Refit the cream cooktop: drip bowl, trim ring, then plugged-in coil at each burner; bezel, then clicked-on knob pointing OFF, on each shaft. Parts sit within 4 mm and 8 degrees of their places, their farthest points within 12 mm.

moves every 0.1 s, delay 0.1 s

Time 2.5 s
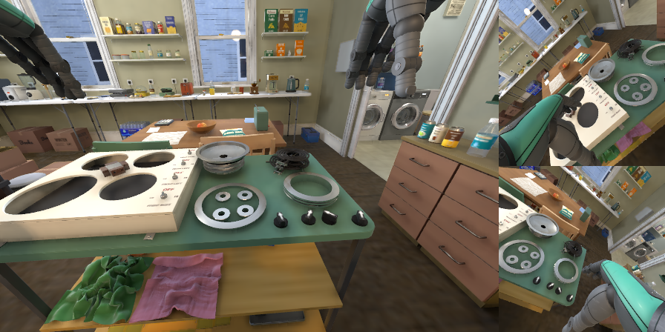C527 R540503316501600501507499600096t515488623i521606624m504606625r487607622l472604602e600498251 L425504316500600500494500400096t515512623i521394624m504394625r487393622l472396602e380513247 E504508

hold
R500495498e499501504 L500495498e501501505
R500486497501500500500e498499508 L500486497501500500500e503500512
R500477497e496493509 L500478497e505496515
R500474497e495488507 L500475497e508491516
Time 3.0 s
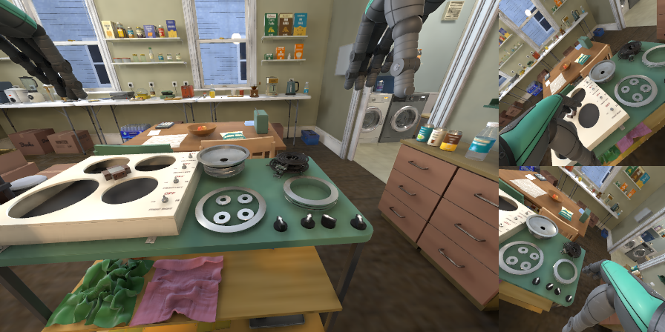C526 R540502317501600501507499600096t515488623i521606624m504606625r487607622l472604602e599502255 L425504317500600501494501400096t515512623i521394624m504394625r487393622l472396602e381517251 E504508

R500477499e495486505 L500477499e509490515
R500483502e496487503 L500482502e509492512
R500492504e497492503 L500491504499500500500e508498511
R500500504499500500500e498501504 L500500504e506503507
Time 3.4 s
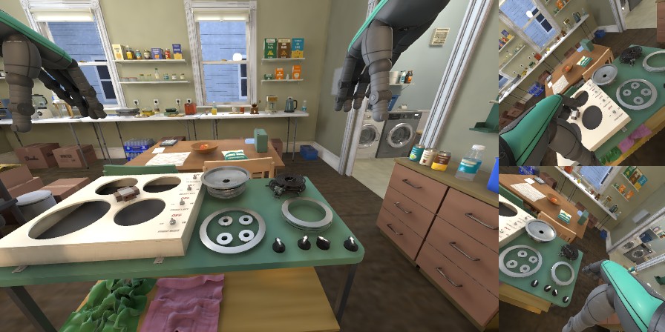C522 R541507324501600501507499600096t515488623i521606624m504606625r487607622l472604602e598510264 L426508324500600501494501400096t515512623i521394624m504394625r487393622l472396602e385527265 E504508

L500503503e503505505
Le502501503
hold
hold
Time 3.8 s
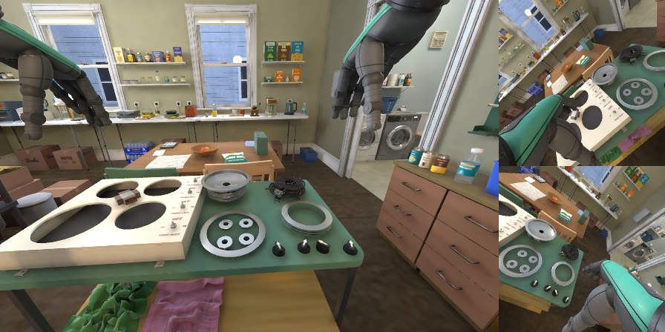C522 R541508326501600500507500600096t515488623i521606624m504606625r487607622l472604602e597511265 L425510326500600500494500400096t515512623i521394624m504394625r487393622l472396602e387529267 E504508

R500499499 E498504
E487524
E470553
E456580
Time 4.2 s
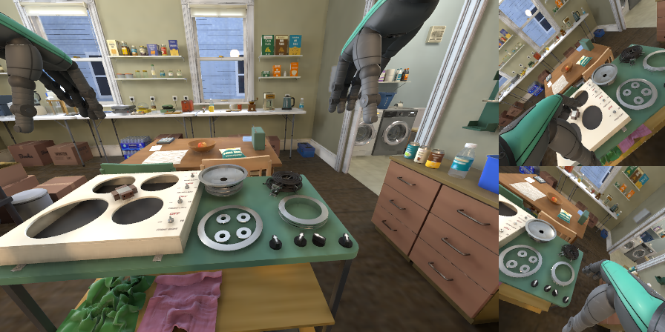C525 R538507327501600501504499600096t515488623i521606624m504606625r487607622l472604602e596510269 L423509324500600500497500400096t515512623i521394624m504394625r487393622l472396602e386528265 E502511

E451588
E459574
hold
hold
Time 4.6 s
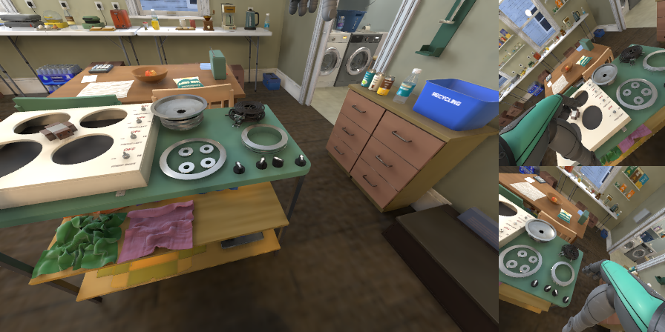C544 R519500335501600501485499599096t515488623i521606624m504606625r487607622l472604602e586503289 L406502310500600500515500401096t515512623i521394624m504394625r487393622l472396602e380521246 E491531

hold
hold
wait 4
R499501500499499501500
R495503499498498503500
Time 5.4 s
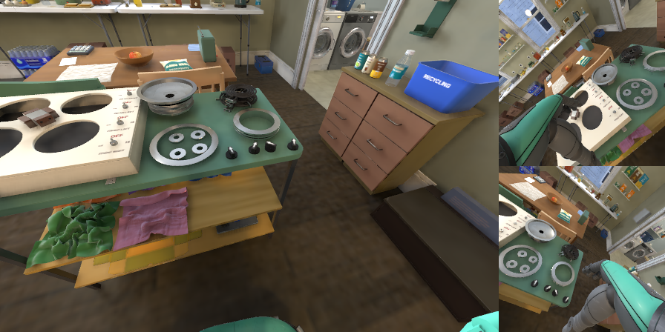C546 R516499336501600501483499599096t515488623i521606624m504606625r487607622l472604602e585502291 L404501309500600500518500402096t515512623i521394624m504394625r487393622l472396602e380520243 E490533

R491505498496498506500
R487507497494497509500
R483509496492496512500e504509502
R480509495490495515500e504509502
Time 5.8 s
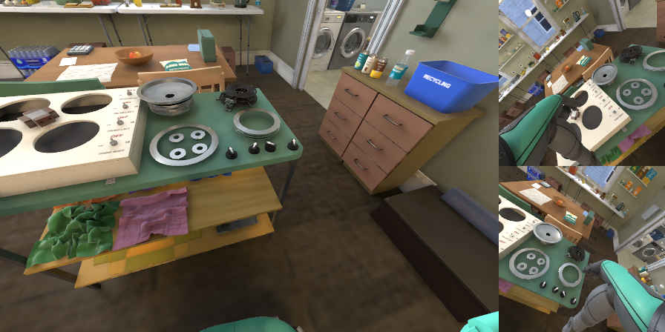C546 R512502335492600495479504598096t515488623i521606624m504606625r487607622l472604602e585505292 L404501309500600500518500402096t515512623i521394624m504394625r487393622l472396602e380520243 E490533

R477509492488495518500e504512503
R474508490485495521500e504515504
R472504488482496524500e505517504
R472498486479497527500e506519503
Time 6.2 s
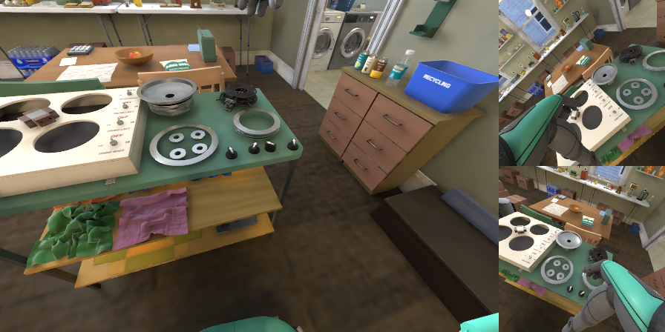C546 R501506331468592476470514594096t515488623i521606624m504606625r487607622l472604602e586510294 L404501309500600500518500402096t515512623i521394624m504394625r487393622l472396602e380520243 E490533

R474493486475498529500e506521503
R477485488472499531500e507524502
R482478492468501533500e506524502
R488471498463503535500e508525500
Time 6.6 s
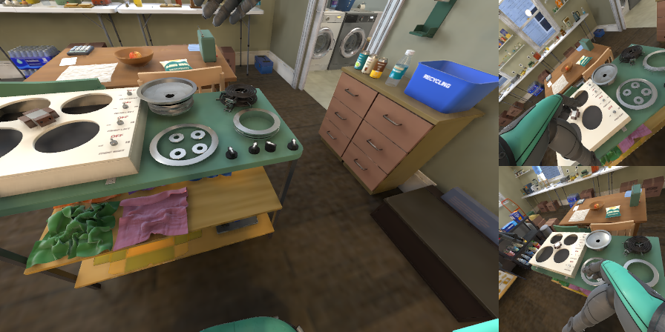C546 R488502325437557447457531585096t515488623i521606624m504606625r487607622l472604602e589518295 L404501309500600500518500402096t515512623i521394624m504394625r487393622l472396602e380520243 E490533

R497466507459504535500e509526498
R507463520456506535500e509527497
R517464534452507536500e510527495
R528471548448508536500e510529494
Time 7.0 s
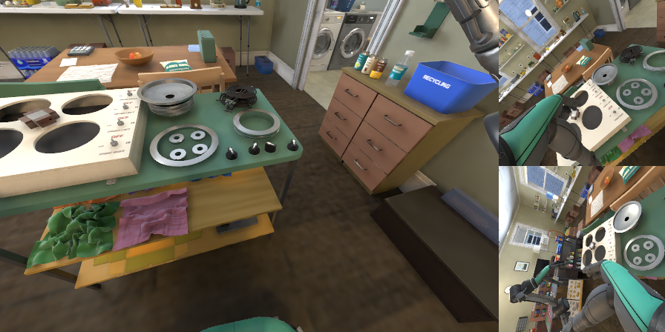C546 R485485327422483439440549563096t515488623i521606624m504606625r487607622l472604602e592530295 L404501309500600500518500402096t515512623i521394624m504394625r487393622l472396602e380520243 E490533

R539481562444509535500e510529492
R549498573442509535500e510529490
R557517580440509535500e511526488
R561538582438509534500e511524487
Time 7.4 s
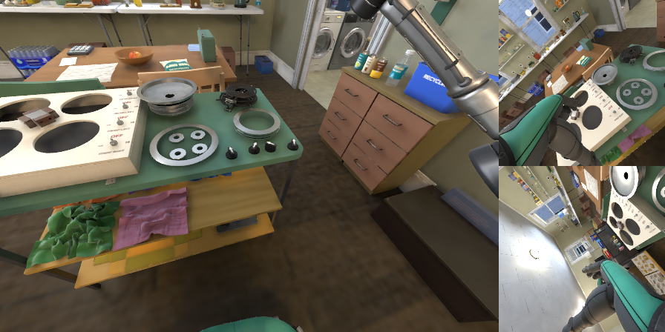C546 R502474355447416494418549530096t515488623i521606624m504606625r487607622l472604602e596541291 L404501309500600500518500402096t515512623i521394624m504394625r487393622l472396602e380520243 E490533

R561556576439509534500e510522487
R557566565441508534500
R549567550443505534500
R540561535446503535500
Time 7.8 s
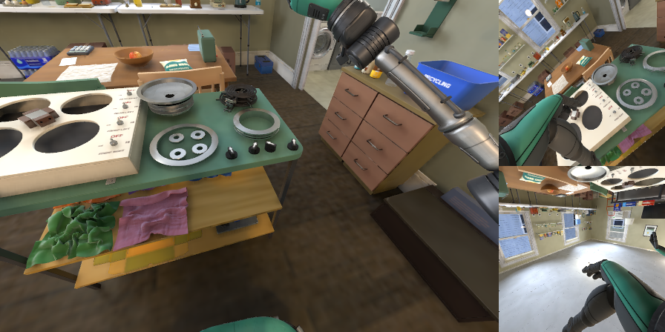C546 R529496390494433574402519509096t515488623i521606624m504606625r487607622l472604602e600550286 L404501309500600500518500402096t515512623i521394624m504394625r487393622l472396602e380520243 E490533

R530556522450502534500e501507496
R523554512453501531500e500507497
R521553505456501527500e502504497
R524550499460501522500e504500496
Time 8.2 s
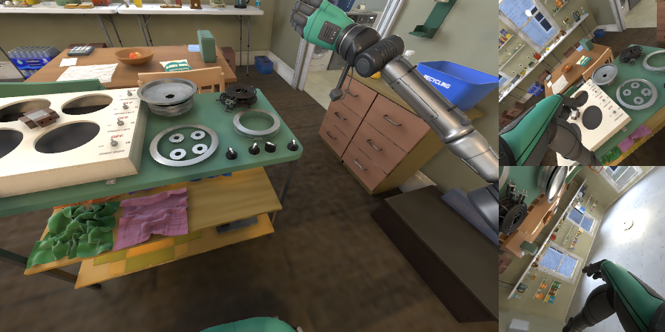C546 R544525403513505599404476514096t515488623i521606624m504606625r487607622l472604602e602553284 L404501309500600500518500402096t515512623i521394624m504394625r487393622l472396602e380520243 E490533

R526546494464500517500e506497495
R527542488467499513500
R526536483469497512500
R522527479473495512500
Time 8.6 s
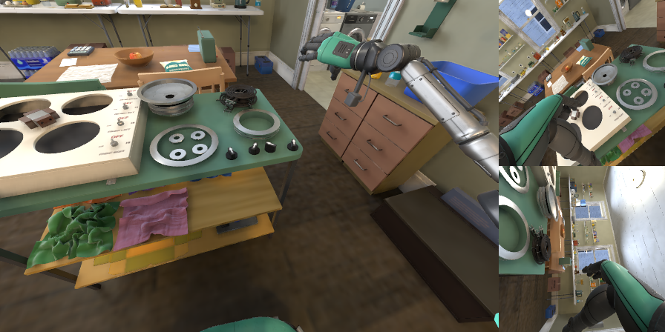C546 R555548400505560580413464532096t515488623i521606624m504606625r487607622l472604602e604553281 L404501309500600500518500402096t515512623i521394624m504394625r487393622l472396602e380520243 E490533

R518519477476494512500e508494494
R514512475479493513500e508493494
R512505475482493513500e506495495
R511499475485492513500e505496496
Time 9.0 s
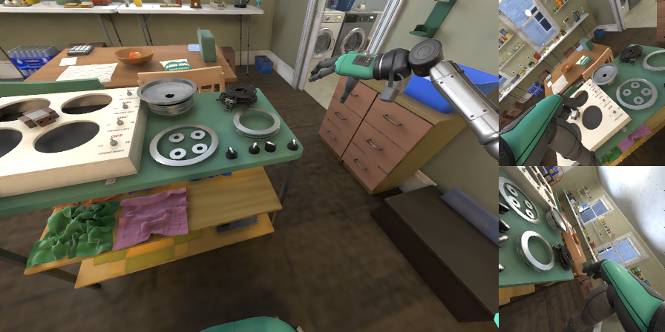C546 R563559389485584553417461539096t515488623i521606624m504606625r487607622l472604602e608550278 L404501309500600500518500402096t515512623i521394624m504394625r487393622l472396602e380520243 E490533

R510496476487492512500e505496496
R508493479489492511500e503497497
R507491481492492511500e503496497
R507490483494493510500e503497497
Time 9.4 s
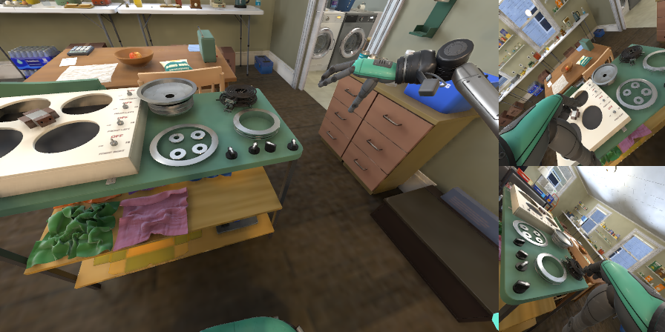C546 R566558378465588532420454538096t515488623i521606624m504606625r487607622l472604602e610549276 L404501309500600500518500402096t515512623i521394624m504394625r487393622l472396602e380520243 E490533

R507491485495494508500e503497497
R505492488496495507500e502498498
R504492491498496506500e502498498
R503494493499497504500
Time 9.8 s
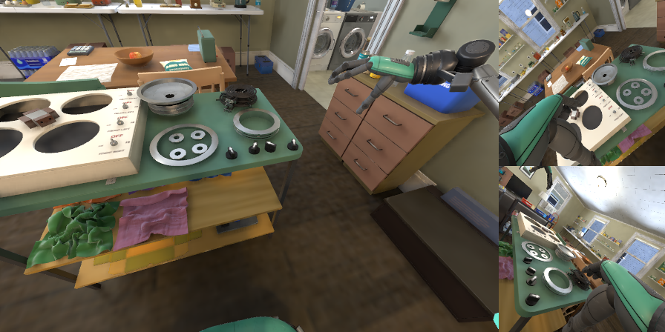C546 R568554371451584522423446534096t515488623i521606624m504606625r487607622l472604602e612548275 L404501309500600500518500402096t515512623i521394624m504394625r487393622l472396602e380520243 E490533

R502497496499499502500
hold
R500499500
hold
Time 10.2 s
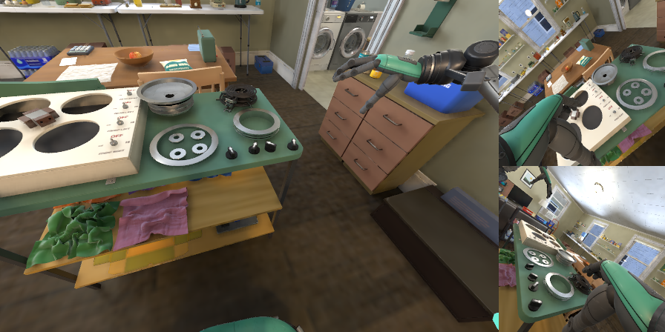C546 R569552369447582520425443533096t515488623i521606624m504606625r487607622l472604602e612547274 L404501309500600500518500402096t515512623i521394624m504394625r487393622l472396602e380520243 E490533

hold
R494505499500498500500t500501501i500499501m500498500r500498500l500499501 L496506504e497500494
R487511499500497500500t500507501i500493501m500493500r500493500l500495503 L491513509e495500489
R478519500500496500500t500511501i500488501m500488500r500488500l500492504 L485521513
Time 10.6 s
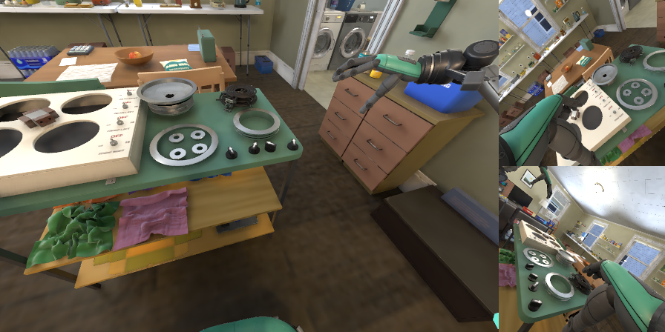C546 R568553369447582519424443532096t515488623i521605624m504606625r487606622l472604602e612548275 L403502310500600500518500402096t515512623i521394624m504394625r487393622l472396602e379520242 E490533

R472523500500495501500t500515501i500486501m500488500r500488500l500492504 L481529515500500500500
R470526500499494501500t500513500i500488500m500488500r500488500l501492504 L479538515
R473523501500495500500t500512500i500489500m500488500r500488500l501493503 L478542513
R479518500500496500500t500513500i500489500m500488500r500488500l501490502 L480545506500500500500
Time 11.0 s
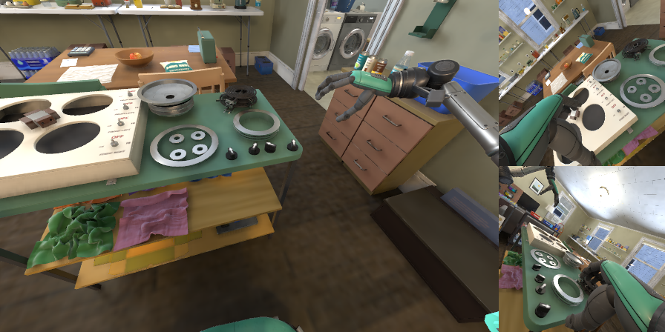C546 R557563369445582514422443527073t515503624i521590626m504592625r488592622l472595607e608553277 L396515316500600500518500402096t515512623i521394624m504394625r487393622l472396602e377526237 E490533

R486512499t500514500i500489500m500488500r500488500l500488501 L483545499
R493506499500499500500t500512500i500488500m500488500r500488500l500489500 L488541493
Rt500509500i500488500m500488500r500488500l499489500 L492535490
Rt500508500i500494500m500495500r500495500l500489500 L495526490
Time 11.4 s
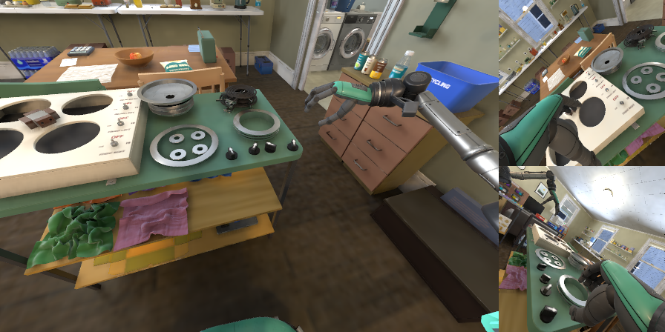C546 R550569369444582512421443524043t515519624i521576626m504577625r488577622l473581609e606556279 L388534317500600499518499402096t515512623i521394624m504394625r487393622l472396602e373532225 E490533

Rt500502500i500495500m500495500r500495500l500495500 L497517492
Rt500503500m500497500r500497500l500496500 L499508495
Rt500502499i500496499m500498499
Rt501510498i500494499m500497499
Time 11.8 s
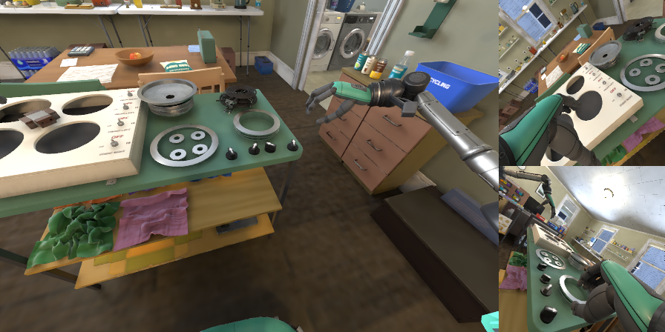C546 R550569369444582512421443524029t515524624i521568626m504569625r488569622l473572609e606556279 L387542313500600500518500402096t515512623i521394624m504394625r487393622l472396602e372532216 E490533

Rt500501500i500499500m500499500
Rt500505499i500498499m500498500
Rt499496501i500503500m500500501
B501501500
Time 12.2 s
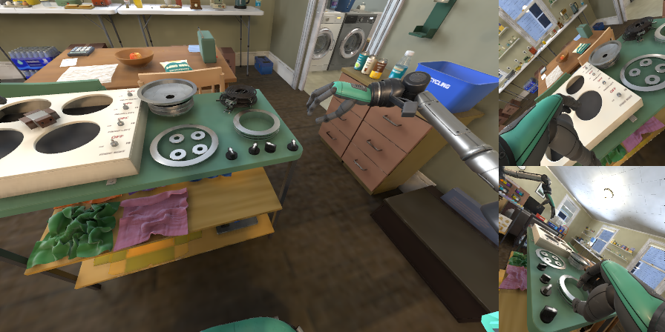C546 R550569369444582512421443524021t515530623i521564625m504567625r488568622l472570609e606556279 L387542313500600499518500402096t515512623i521394624m504394625r487393622l472396602e372532216 E490533

Ri500503501 B505506502
B511512503
B516518505
B521523507
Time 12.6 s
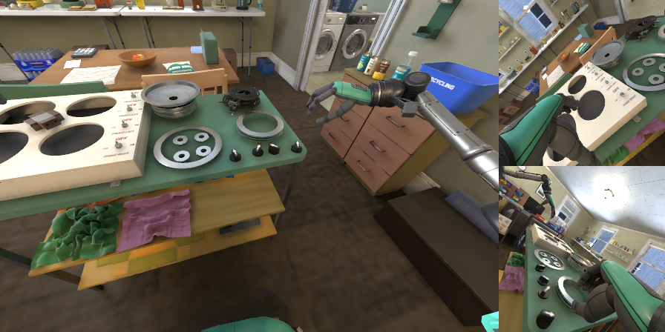C546 R550569369444582512422443524026t515527624i521567625m504567626r488568622l472570609e606556279 L387542313500600500518500402096t515512623i521394624m504394625r487393622l472396602e372532216 E490533

B526529508
B530533509
B533537510
B535540511
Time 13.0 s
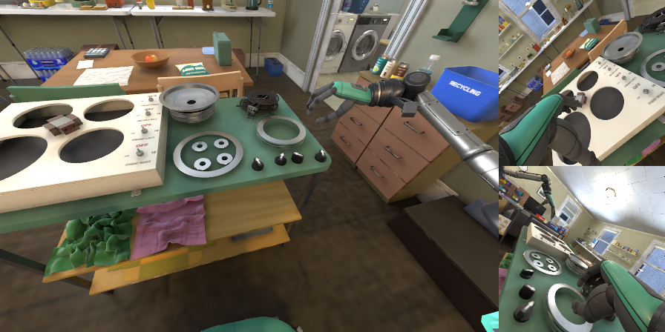C546 R550569369444582512421443524026t515527624i521567625m504567626r488568622l472570609e608556277 L387542313500600500518500402096t515512623i521394624m504394625r487393622l472396602e374532215 E490533

B537542512
B538542512
L500500500 B538542512
B537542512
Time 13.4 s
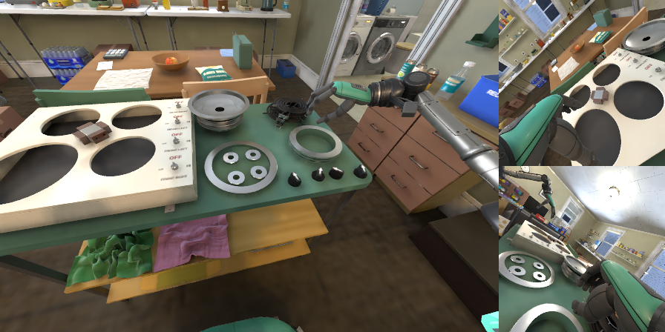C546 R550569369444582512421443524026t515527624i521567625m504567626r488568622l472570609e609556277 L387542313500600500518500402096t515512623i521394624m504394625r487393622l472396602e375532215 E490533

B536541511
B534538510
B530534510
B526529509
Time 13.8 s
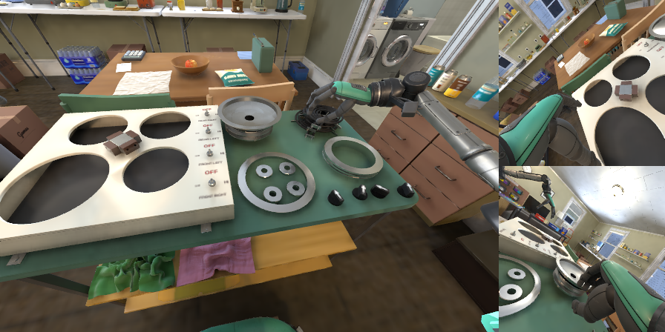C546 R550569369444582512421443524026t515527624i521567625m504567626r488568622l472570609e609556277 L387543313500600499518499402096t515512623i521394624m504394625r487393622l472396602e375532215 E490533

B522525507
B518519505
B513514504
B507508502
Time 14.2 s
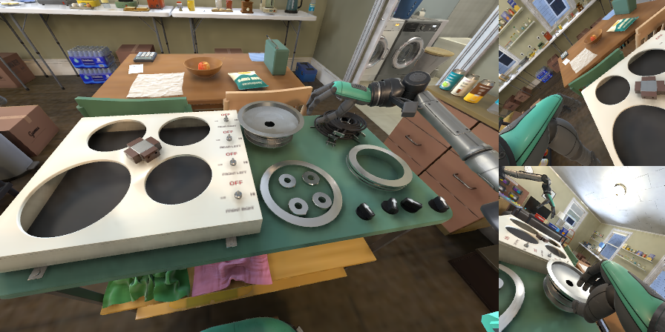C546 R550569369444582512421443524026t515527624i521567625m504567626r488568622l472570609e607556278 L387543313500600499518499402096t515512623i521394624m504394625r487393622l472396602e374532216 E490533

hold
hold
hold
hold
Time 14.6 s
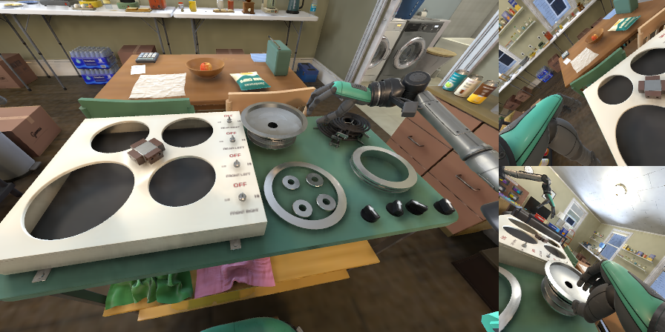C546 R550569369444582512421443524026t515527624i521567625m504567626r488568622l472570609e605556279 L387542313500600500518500402096t515512623i521394624m504394625r487393622l472396602e372532216 E490533

hold
hold
hold
hold
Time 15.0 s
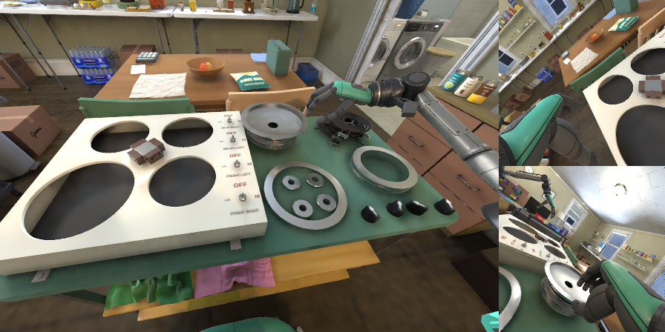C546 R550569369444582512421443524026t515527624i521567625m504567626r488568622l472570609e606556279 L387542313500600499518499402096t515512623i521394624m504394625r487393622l472396602e372532216 E490533

hold
Re504492499
Re507486499
R500499500e506485499
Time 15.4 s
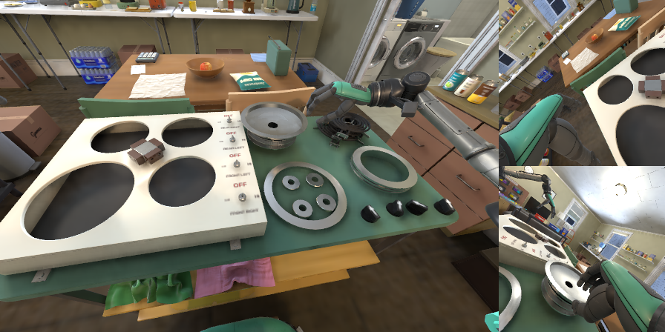C546 R550569369444582512421443524026t515527624i521567625m504567626r488568622l472570609e606554279 L387542313500600499518499402096t515512623i521394624m504394625r487393622l472396602e372532216 E490533

Re505487499
Re504487500
hold
Re502494500
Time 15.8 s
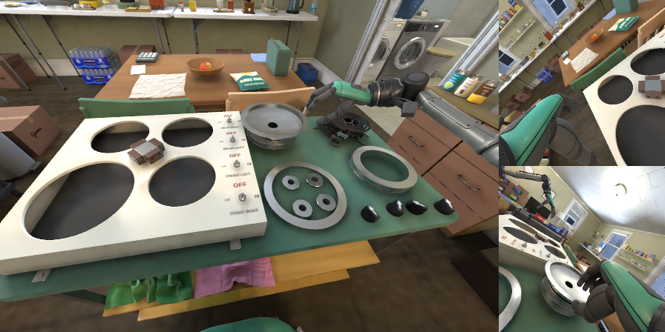C546 R550569369444582512421443524026t515527624i521567625m504567626r488568622l472570609e609548279 L387542313500600499518500402096t515512623i521394624m504394625r487393622l472396602e372532216 E490533

hold
hold
hold
hold
R496508500
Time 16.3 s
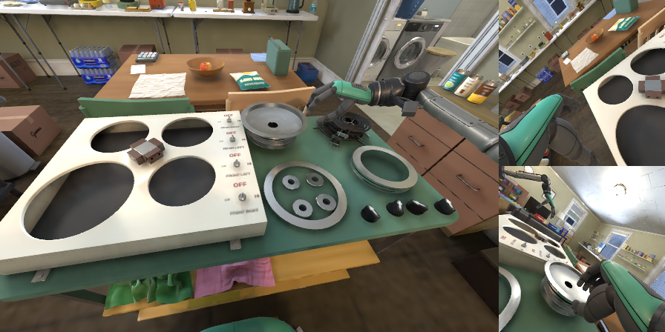C546 R550568369444582512421443524026t515527624i521567625m504567626r488568622l472570609e609547278 L387542313500600499518500402096t515512623i521394624m504394625r487393622l472396602e372532216 E490533

R493516501501500499500
R490518502
R490516502
R491513501
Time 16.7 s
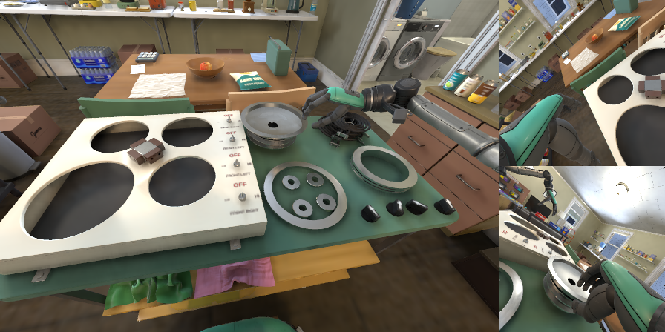C546 R548574369445582513421443523026t515527624i521567625m504567626r488568622l472570609e608549279 L387542313500600499518500402096t515512623i521394624m504394625r487393622l472396602e372532216 E490533

R493509501
R496505501
R499501500
hold
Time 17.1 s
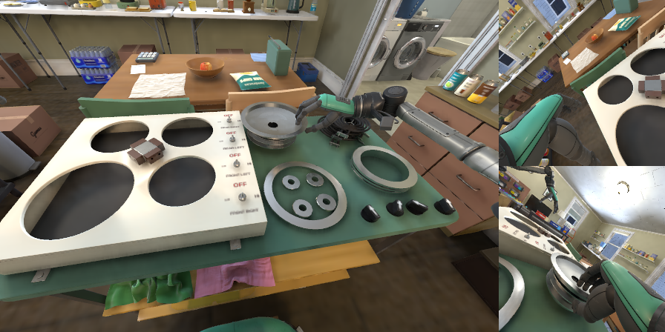C546 R545578370445582513421443523026t515527624i521567625m504567626r488568622l472570609e607551280 L387542313500600499518500402096t515512623i521394624m504394625r487393622l472396602e372532216 E490533

hold
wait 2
Rt500505500i500495500m500494500r500495500l500495500
hold
Ri500495500m500494500r500495500l500494500
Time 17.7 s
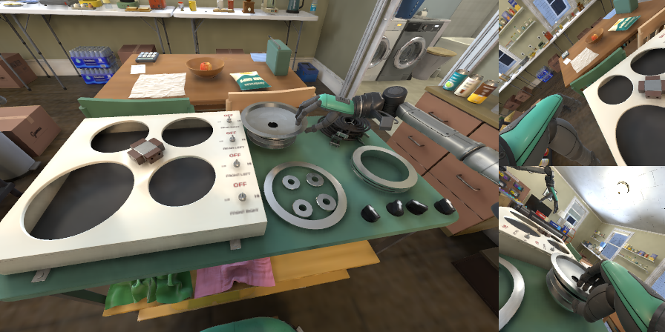C546 R545578370445582513421443523021t515529624i521565626m504565626r488566622l472568609e607551280 L387542313500600499518500402096t515512623i521394624m504394625r487393622l472396602e372532216 E490533

Rt500504500i500494500m500494500r500495500l500494500
Rt500504500i500495500m500494500r500494500l500494500
Rt500504500i500494500m500494500r500499500l500494500
Rt500504500i500494500m500494499l501494500
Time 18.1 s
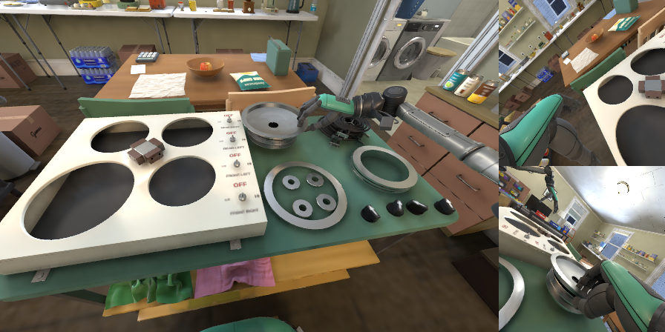C546 R545578370445582513421443523009t515534624i521558626m504557626r488560622l472561610e607551280 L387542313500600499518500402096t515512623i521394624m504394625r487393622l472396602e372532216 E490533

Rt500504500i500494500m500494499l501494500
Rt500504500i500494499l500495500
Rt501506498i500495498m500498499r500498499l500494500
Rt502522491i499489495m500495497r500496499l500498499
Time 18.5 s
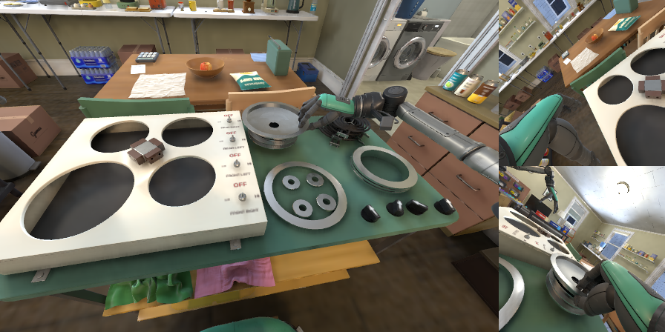C546 R545578370445582513421443523002t515536625i521553626m504552626r488561622l472554610e607551280 L387542313500600500518500402096t515512623i521394624m504394625r487393622l472396602e372532216 E490533

Rt505535482i498482491m501492495r500495498l501497499
R500498500t505537479i498480490m501490494r500496498l501497499
R500495500t505536480i498479490m501488494r501495498l501499500
R500492500500501501500r501496499l500499500
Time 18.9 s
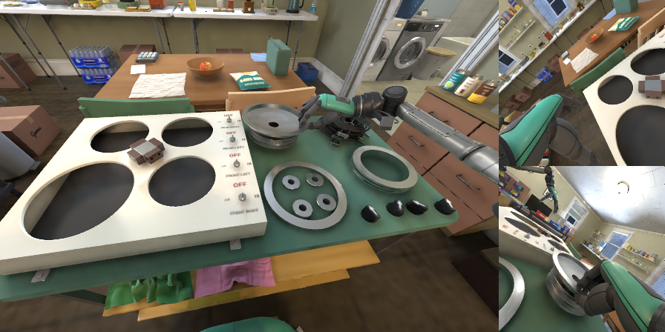C546 R545578370445583513421444523000t516540623i522553625m505552625r487558621l473551609e607551280 L387542313500600499518499402096t515512623i521394624m504394625r487393622l472396602e372532216 E490533

R501490500501501502500t504534481i498478489l501499500
R501487500i499477488r500498500
R500484499
R494480498
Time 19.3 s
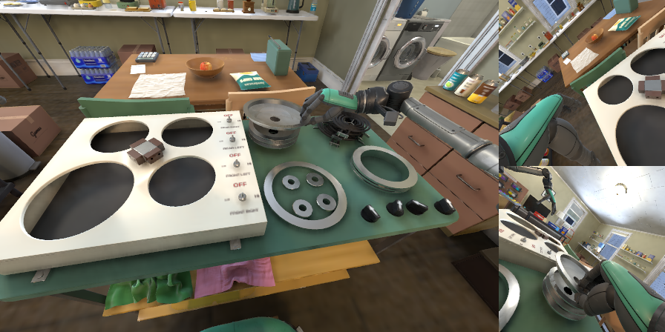C546 R545573370444582514422442523000t516540623i521553625m504552625r488557621l473550609e607550279 L387542313500600499518499402096t515512623i521394624m504394625r487393622l472396602e372532216 E490533

R485477496500501500500
R473478492500504499500e506490496
R460481488501505499500e506490495
R453484485501506499500e504492497
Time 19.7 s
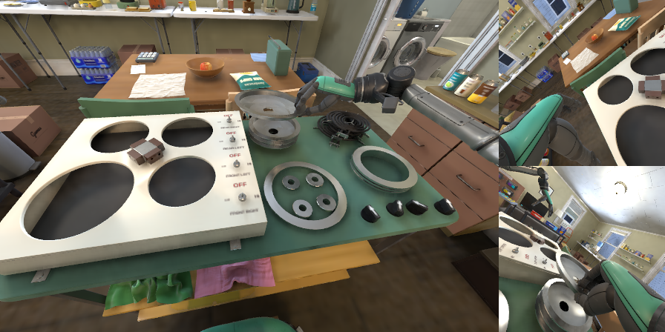C546 R536565368446582516422443526000t516540623i521553625m504552625r488557621l473550609e609547279 L387542313500600499518499402096t515512623i521394624m504394625r487393622l472396602e372532216 E490533

R450487483501507499500e502493500
R450490481501507499500t503533481m501489493r500497499l500499499e500492502
R450492479500506499500
R451492477500506499500
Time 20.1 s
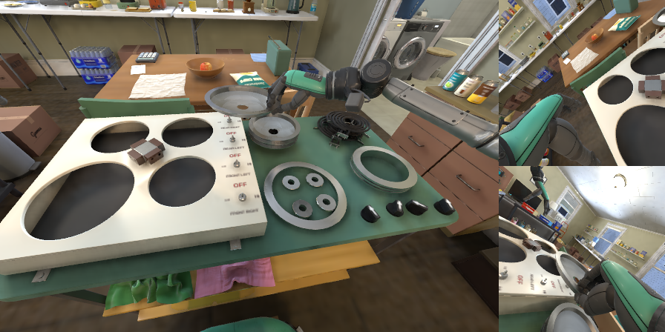C546 R514560361449583522423445533000t516541623i521553625m506552625r488556621l474549609e610543279 L387543313500600499518499402096t515512623i521394624m504394625r487393622l472396602e372532216 E490533

R452494476501506499500
R452495474501506499500
R453497473500506498500
R454497471500506498500
